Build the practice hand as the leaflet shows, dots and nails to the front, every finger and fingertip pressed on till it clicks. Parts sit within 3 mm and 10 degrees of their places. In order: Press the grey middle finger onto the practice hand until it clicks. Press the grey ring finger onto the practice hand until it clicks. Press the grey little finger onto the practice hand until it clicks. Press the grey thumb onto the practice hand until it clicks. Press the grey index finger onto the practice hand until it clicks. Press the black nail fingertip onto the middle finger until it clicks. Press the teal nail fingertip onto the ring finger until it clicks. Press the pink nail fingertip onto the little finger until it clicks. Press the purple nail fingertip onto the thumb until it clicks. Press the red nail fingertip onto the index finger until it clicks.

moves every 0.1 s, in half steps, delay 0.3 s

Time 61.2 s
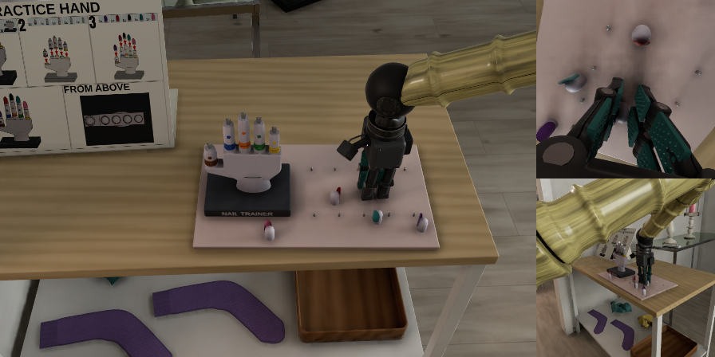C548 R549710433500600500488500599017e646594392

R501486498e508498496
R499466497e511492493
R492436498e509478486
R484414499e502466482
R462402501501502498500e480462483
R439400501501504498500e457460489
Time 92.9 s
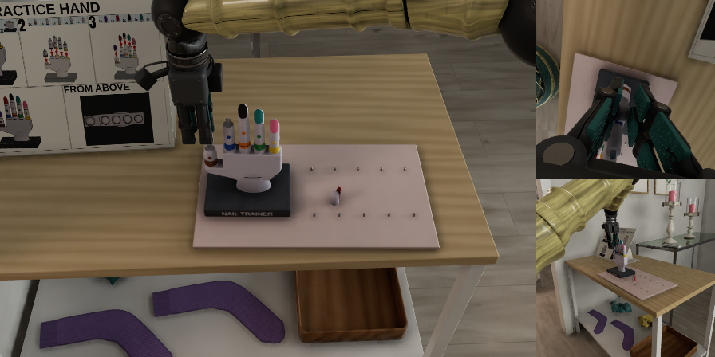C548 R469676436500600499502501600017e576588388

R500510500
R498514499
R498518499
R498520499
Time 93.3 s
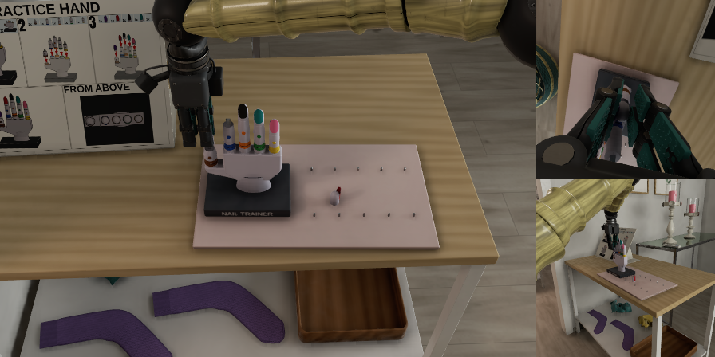C548 R469677436501600499502501600017e576588389

R500522500
R500522500
hold
hold
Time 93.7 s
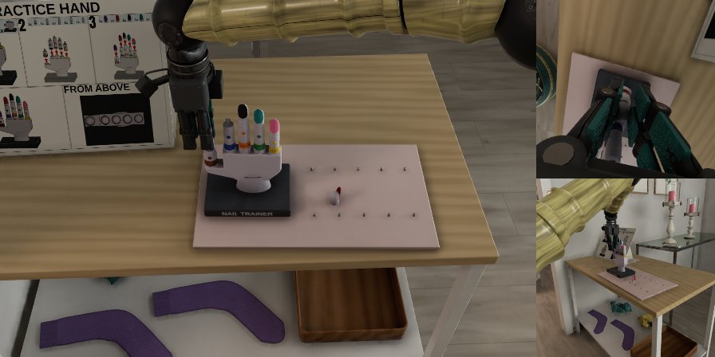C548 R469679436501600500502500600017e575589389

R498508499
R498502499499500502510
R498500499499500502509
hold
hold
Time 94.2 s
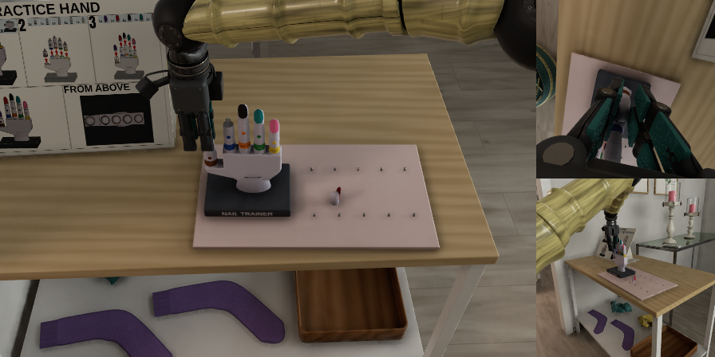C548 R469679436501600500502500600017e575589389

hold
hold
R501484498e504496499
R501464498e508490496
R503432499500498500500e509478490
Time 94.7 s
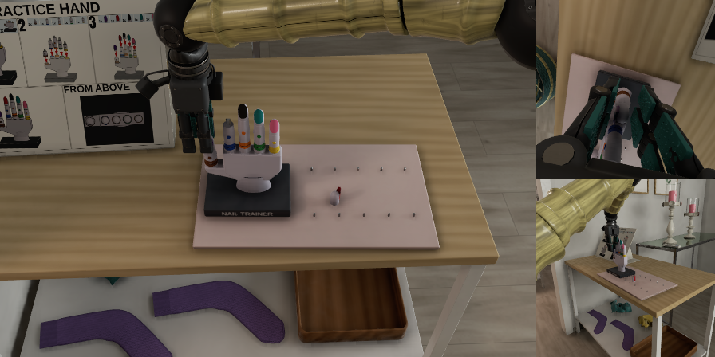C548 R469679436500600499502501600026e575589389

R507406498500492500500e514466483
R523390495500478500500e530460484
R543392491501462498500e550460489
R569412488500450500500e579464496
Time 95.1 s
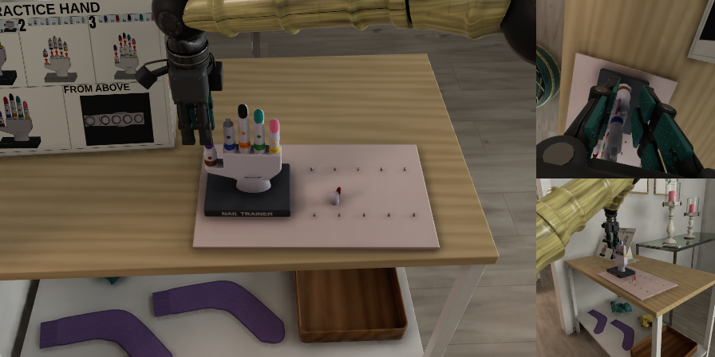C548 R470669436500600499501501600026e578584387

R591440483500444500500e602472501
R609478480501442498500e617488508
R614510479501440498500
R609540482498440499500
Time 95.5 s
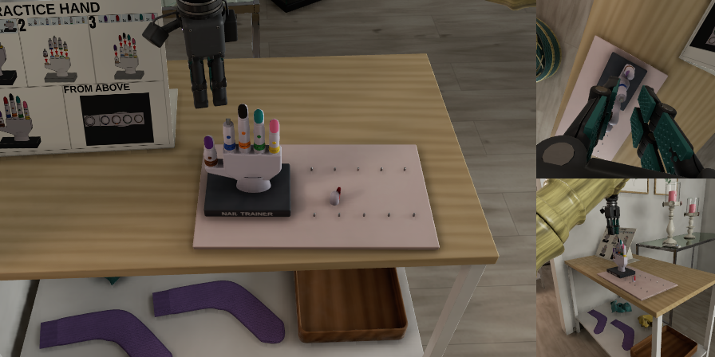C548 R481649434500600500471500596026e594576385

R602560482498440499500
R593576484499440497500e598544521
R585586485499442497500e588552522
R573594488499442497500e576556520
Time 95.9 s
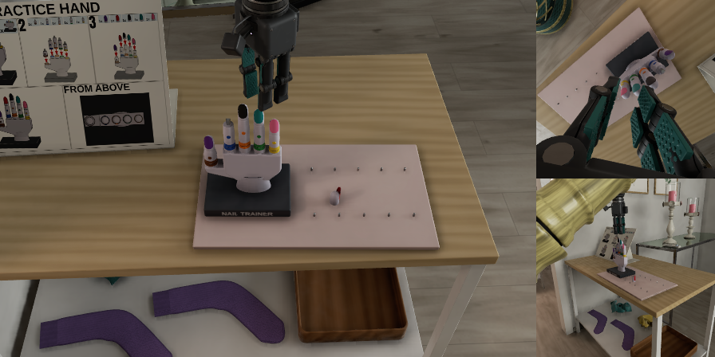C548 R501650430500600501437499578026e613577387

R562602488498440499503e563558520
R552606489498442499500e548560520
R540610492501448498500e538560520
R527604494501460498500e521554519
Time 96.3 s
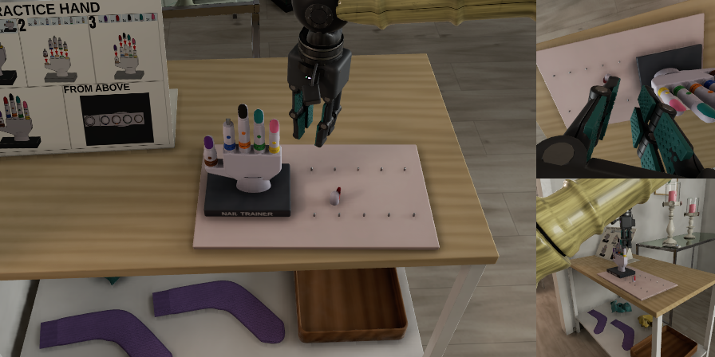C548 R521671427500600500408500538026e636591393

R516592497500474500500e509544518
R509568499500488500500
R503542497500496500500
R499518497
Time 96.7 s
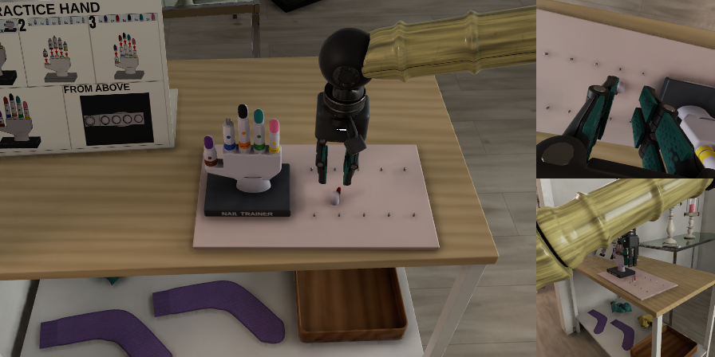C548 R529694425500600500400500504029e641602397

hold
R500498500500500500500
hold
R500500500
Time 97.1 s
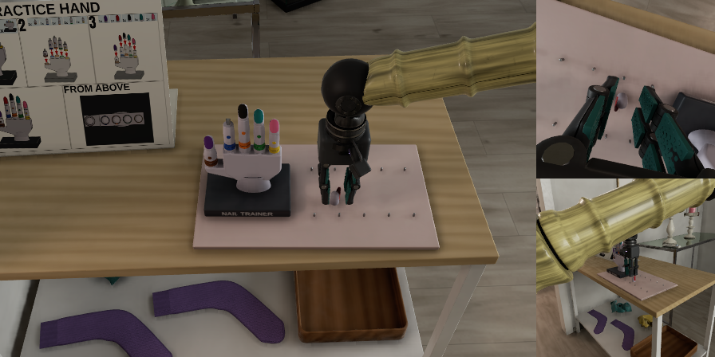C548 R530702425500600500400500501029e641604398

R500504500
R500510500
R500518500
R500524500
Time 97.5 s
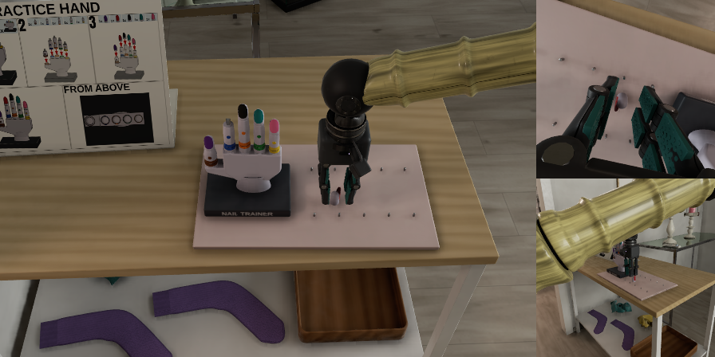C548 R530702425500600500400500501029e641604398

R500526500
R500524500
R500518500e501512504
R500512500e501512504
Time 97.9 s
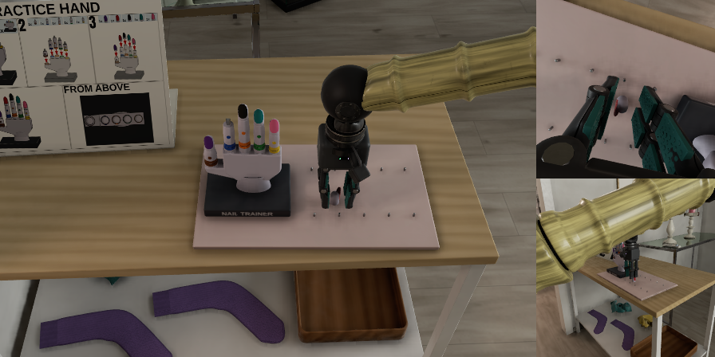C548 R530706425500600500400500501029e640606399

R500508500
hold
hold
R499500497500502500471
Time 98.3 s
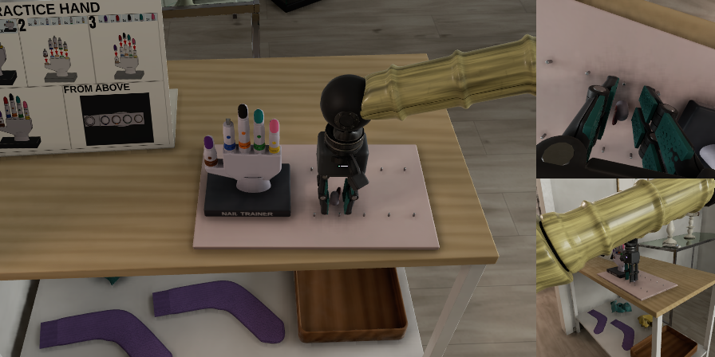C548 R530709425500600500400500501029e640608399

hold
R500500500500500500500
R500498500
hold
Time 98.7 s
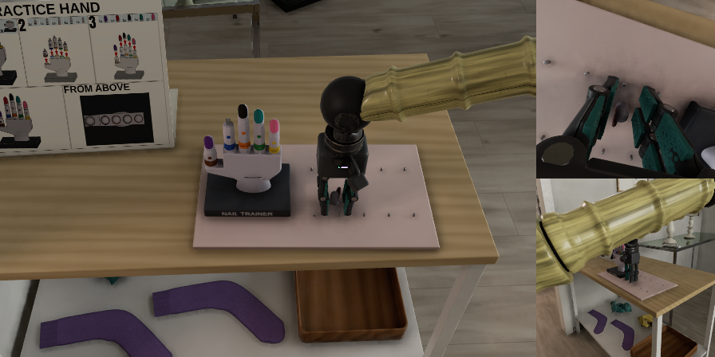C548 R530710425500600500400500501020e639608399

hold
hold
R500486500
R498468499
R496438499500504500500
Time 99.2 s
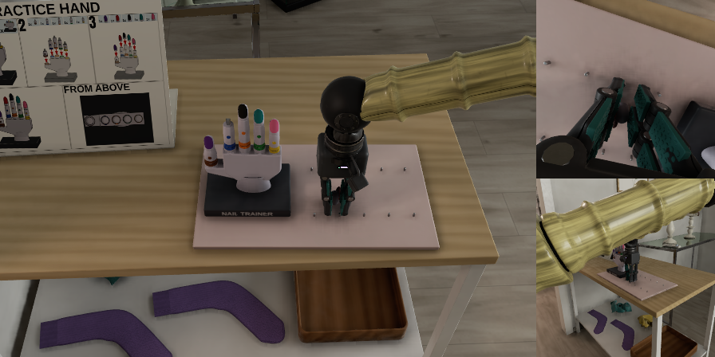C548 R530710425500600500400500501017e640608399

R494414500500510500500e509466484
R484398503500528500500e499458483
R475396505500546500500e483448482
R465398506500560500500e466442481
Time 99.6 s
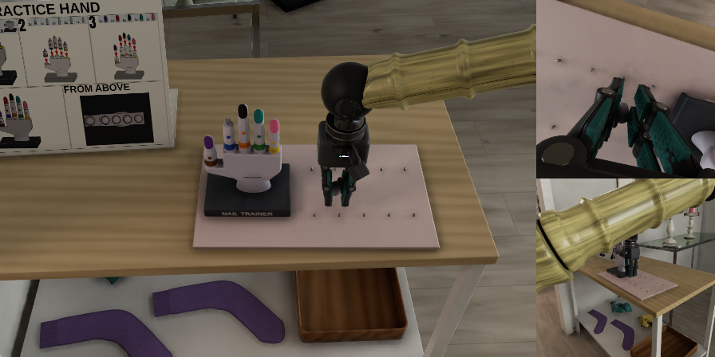C548 R530698425500600500400500505017e641602397

R456402507500566500500e456442480
R451408509500570500500e447444481
R446412512500570500500e441446481
R441416513500570500500e435448479
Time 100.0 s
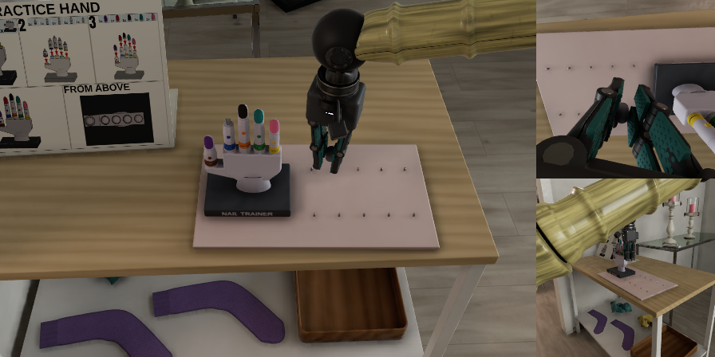C548 R523676427500600500410500544017e635591393

R439418514500570500500e429450478
R434422515500570500500e424452476
R428426515500570500500e417458476
R423434517502570501500e411466476
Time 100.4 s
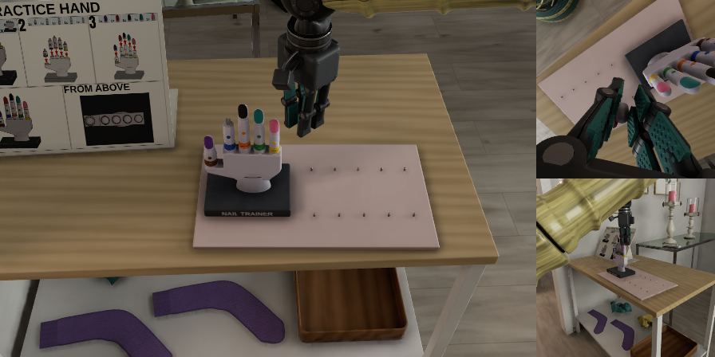C548 R511658430500600500445500584017e622579388

R419442518502570501500e405472476
R417460518500566500500e401484481
R416482519500560500500e402496485
R429522517502548501500e420512495
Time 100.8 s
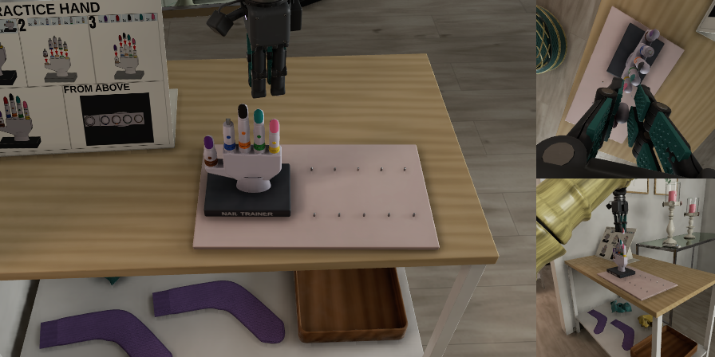C548 R495643433501600500494500600017e603572383

R450558513502536501500e444522505
R475578507502520501500e471526512
R491582501e491524516
R500564500
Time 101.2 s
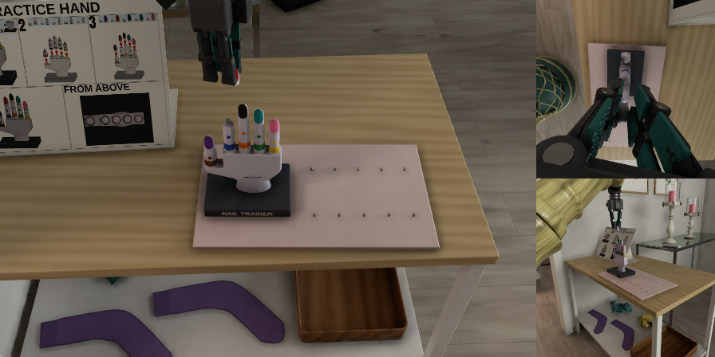C548 R479646437501600499531500595017e585574382

R502538501
R501516498
R501504498500500500500
hold
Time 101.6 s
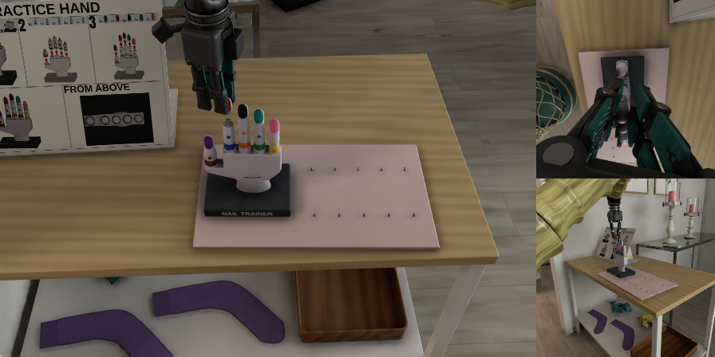C548 R478660437501600500534500594017e583578384

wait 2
R498502499
R498504499
R500506500
R500504500
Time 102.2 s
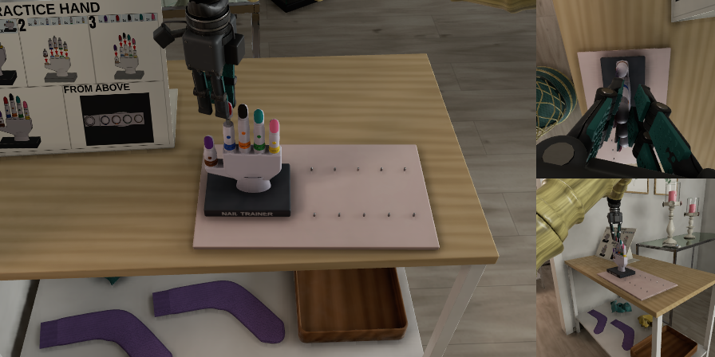C548 R478661437501600500534500594017e583578384

R500506500
R501508498
R501510498
R500508500
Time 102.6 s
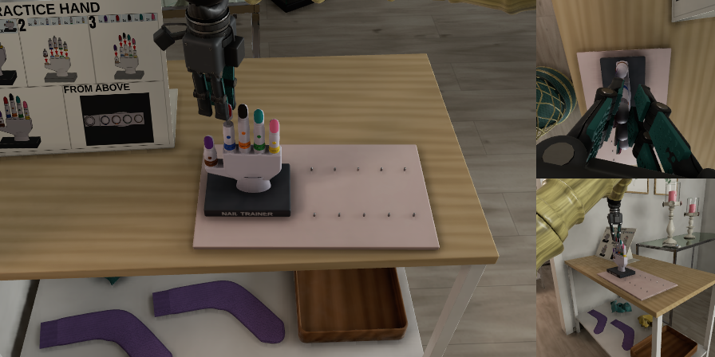C548 R478662437501600500534500594017e583578385

R500512500
R500516500
R500520500
R500522500
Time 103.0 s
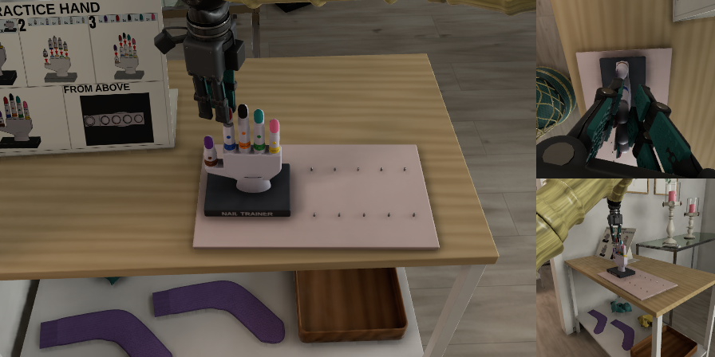C548 R478663437501600500534500594017e583579385

R500520500
R500514500
hold
hold
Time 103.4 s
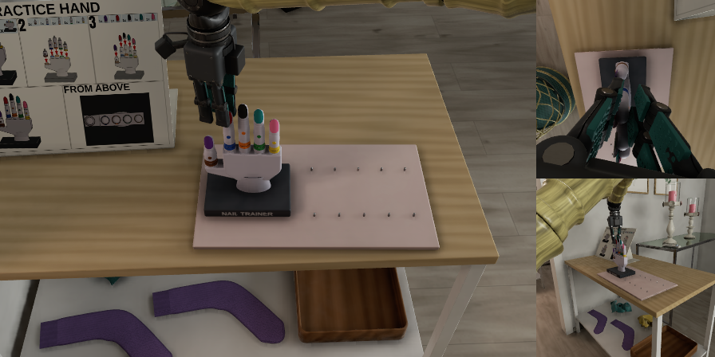C548 R478665437501600500534500594017e583579385

R500506500
R500500500499500502510
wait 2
R499498497500500500500
hold
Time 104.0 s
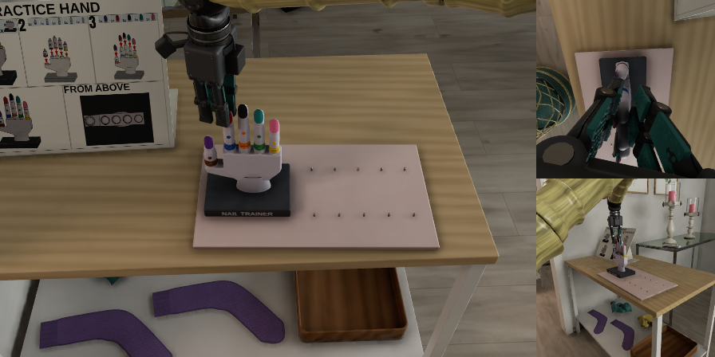C548 R478665437501600500534500594027e583579385

hold
R500500500
hold
hold
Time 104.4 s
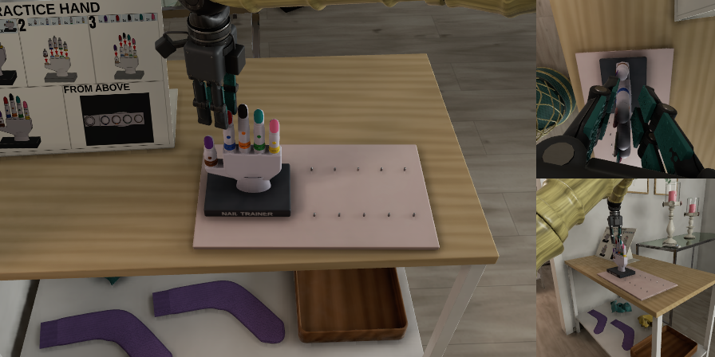C548 R478665437501600499534500594027e583579385

R500486500e504502501
R500466500
R503436497
R505408491
R515392480e523456474
R525392468500500500540e536454472
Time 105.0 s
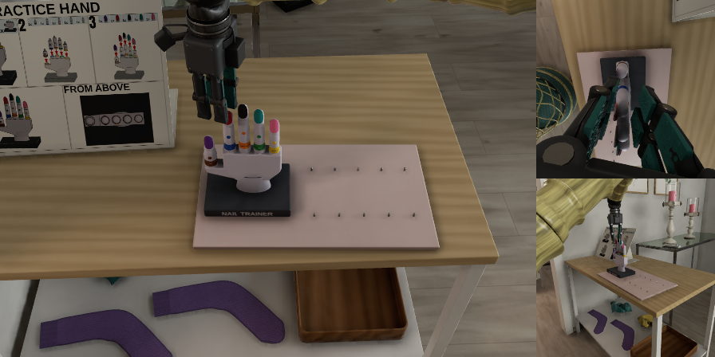C548 R479658437501600499534500594027e584577384

R530408465500500500540e540456473
R528432465500500500540
R519464473500500500540
R514490483500500500540
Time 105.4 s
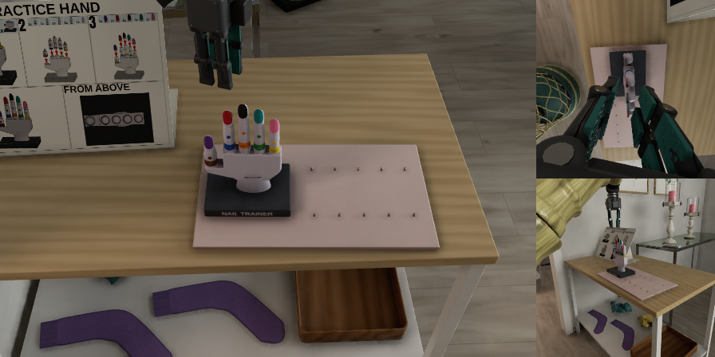C548 R483636432500600500534500594043e591567378

R506500494498500499532
hold
hold
hold
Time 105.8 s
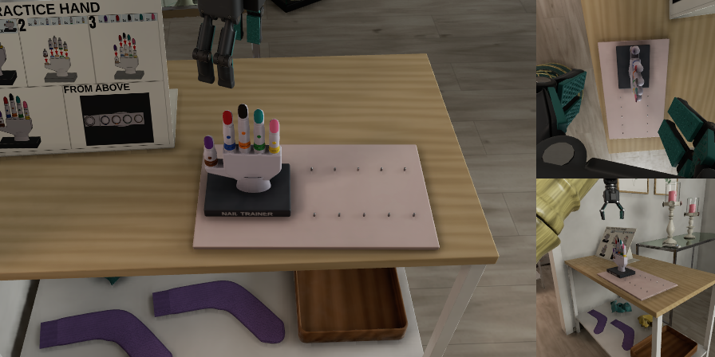C548 R486632428500600500534500594111e595564375

hold
hold
hold
hold
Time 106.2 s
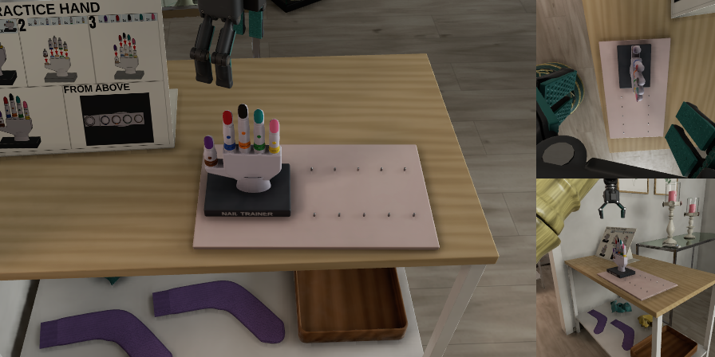C548 R486632428500600500534500594112e595564376

hold
hold
hold
hold
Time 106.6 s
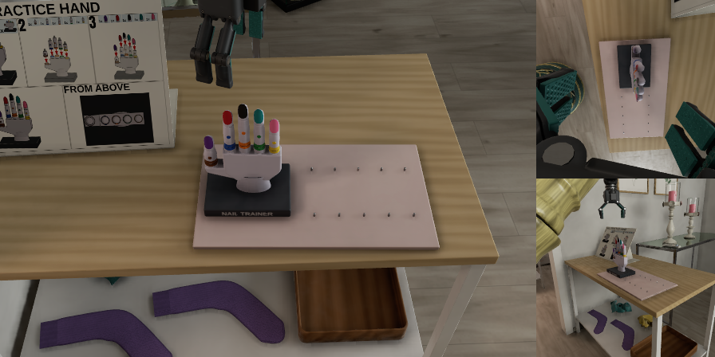C548 R486632428500600500534500594112e595564376

hold
hold
hold
hold
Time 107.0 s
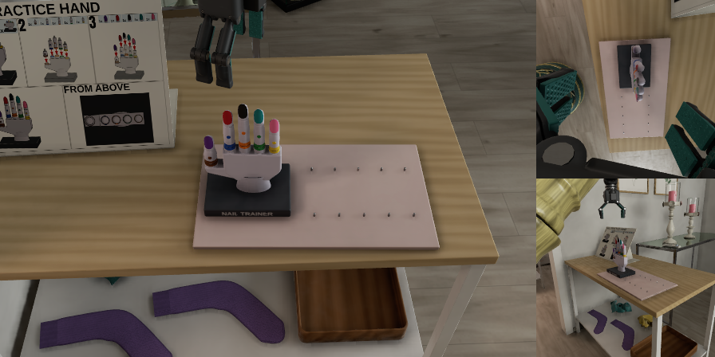C548 R486632428500600500534500594112e595564376

done
